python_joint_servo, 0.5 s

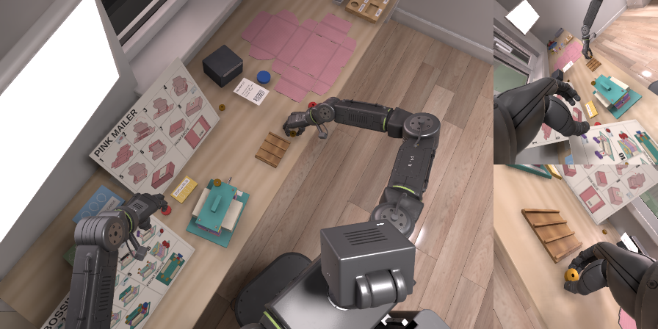R joints 77 73 -104 91 111 -31 -39, 505 -366 13, 0 0 -100, 76 65 0, 19, tips 12 22 106, 21 54 106, 6 54 106, -8 34 56, -18 33 50. L joints 130 63 -112 106 128 -66 -30, 462 206 324, 0 1 -100, -35 94 1, 40, tips 12 -13 104, 20 -66 105, 6 -66 105, -8 -34 55, -18 -33 50. Torso joints 675. Base. Camera 165 183 1178, 28 -26 -92, -64 -76 2
right.servo_j([1.347, 1.274, -1.816, 1.580, 1.931, -0.542, -0.686])
right.gripper.move(0.019)
right.move_thumb(0.012, 0.022, 0.106)
right.move_index(0.021, 0.054, 0.106)
right.move_middle(0.006, 0.054, 0.106)
right.move_ring(-0.008, 0.034, 0.056)
right.move_little(-0.018, 0.033, 0.050)
left.servo_j([2.263, 1.092, -1.960, 1.853, 2.237, -1.147, -0.530])
left.gripper.move(0.040)
left.move_thumb(0.012, -0.013, 0.104)
left.move_index(0.020, -0.066, 0.105)
left.move_middle(0.006, -0.066, 0.105)
left.move_ring(-0.008, -0.034, 0.055)
left.move_little(-0.018, -0.033, 0.050)
torso.move(0.675)
base.move(0.000, 0.000, 0.000)

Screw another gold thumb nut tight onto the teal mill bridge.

right.servo_j([1.346, 1.273, -1.817, 1.579, 1.932, -0.541, -0.688])
right.gripper.move(0.001)
right.move_thumb(0.015, 0.046, 0.097)
right.move_index(0.018, 0.041, 0.102)
right.move_middle(0.005, 0.045, 0.102)
right.move_ring(-0.008, 0.034, 0.052)
right.move_little(-0.018, 0.033, 0.048)
left.move_thumb(0.013, -0.012, 0.104)
